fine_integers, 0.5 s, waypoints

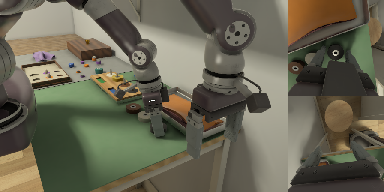R 436 -401 109, 1 1 -100, -100 1 -1, 94. L 459 -171 18, 17 -10 -98, -51 -86 0, 66. Base. Camera 116 -667 398, 46 78 -43, 86 -51 -1
43577,-40085,10899,-22092,22214,-8,9378,45876,-17051,1754,29647,-8088,2979,6631,0,0,0

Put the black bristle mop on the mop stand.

43566,-40073,10911,-22093,22214,-8,9378,45924,-17073,1579,29636,-8086,3004,2631,-1,1,1
